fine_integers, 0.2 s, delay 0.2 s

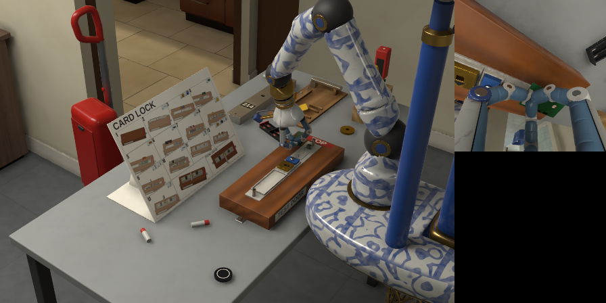R 384 -112 75, -17 -19 -97, 6 -98 18, 4, tips 0 -13 132, 8 6 130, -6 5 131. Base. Camera -417 1313 1151, 49 -66 -56, -80 -60 0
38449,-11212,7486,29451,664,-2592,450,0,-1309,13234,780,563,13036,-596,538,13141,0,0,0

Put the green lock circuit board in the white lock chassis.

36819,-9535,8021,30907,57,-1079,0,0,-926,13021,639,322,12876,-281,234,12839,-1,0,0
